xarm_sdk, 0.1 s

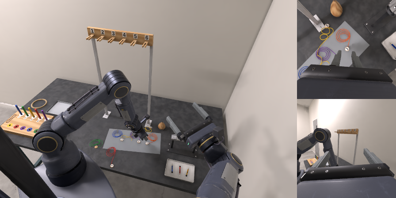R 484 -101 546, 12 98 17, 98 -15 16, 110. L 515 169 91, 39 -3 -92, -7 -100 0, 33. Camera 92 -375 1001, 48 59 -65, 79 -61 3
right.set_servo_cartesian([483.6, -100.6, 545.9, 44.2, -76.5, -142.0])
right.set_gripper_position(850)
left.set_servo_cartesian([515.1, 169.5, 90.5, 179.9, -23.2, -4.2])
left.set_gripper_position(253)

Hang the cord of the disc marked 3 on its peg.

right.set_servo_cartesian([483.1, -100.4, 546.4, 43.1, -76.6, -141.0])
left.set_servo_cartesian([515.1, 167.9, 68.9, 179.9, -23.4, -4.2])
